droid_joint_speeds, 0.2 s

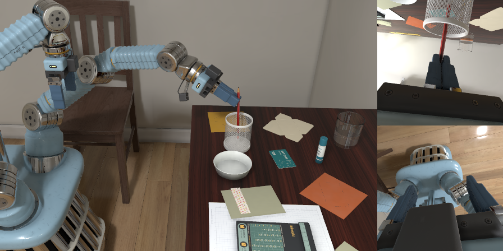R joints -12 -2 34 81 -14 114 42, 288 -123 189, 0 0 -100, 0 -100 0, 94. L joints -30 50 3 36 -30 41 11, 763 -74 159, 83 -33 -45, 37 93 0, 6. Torso joints 230. Camera 655 -1083 717, -2 84 -54, 100 3 1

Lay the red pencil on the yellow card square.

[0.00, 0.00, 0.00, 0.00, 0.00, 0.00, 0.00, 0.00, -0.14, -0.53, -0.22, 0.65, -0.13, -0.69, 0.47, 0.99, 0.000]
